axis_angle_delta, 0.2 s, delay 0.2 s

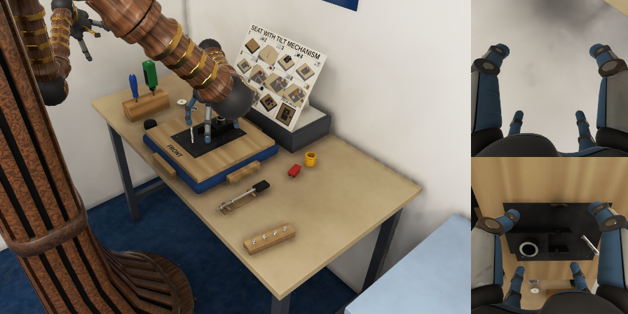R 546 62 918, -2 0 -100, -71 70 2, 159, tips 0 -90 183, 108 0 179, 0 89 183, -105 0 180. L 362 773 1087, 35 66 -67, -17 -65 -74, 195, tips 0 110 179, 110 0 179, 0 -110 179, -110 0 179. Base. Camera -158 -1012 1772, 47 62 -62, 79 -61 -2

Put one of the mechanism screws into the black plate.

right position: 0.0 0.0 0.0; gripper: 19.5; thumb: 0.0 -2.0 -0.4; index: 3.6 0.0 -2.0; middle: 0.0 2.1 -0.4; ring: -4.0 0.0 -2.3
left position: 0.0 0.0 0.0
base: 0.0 0.0 0.0
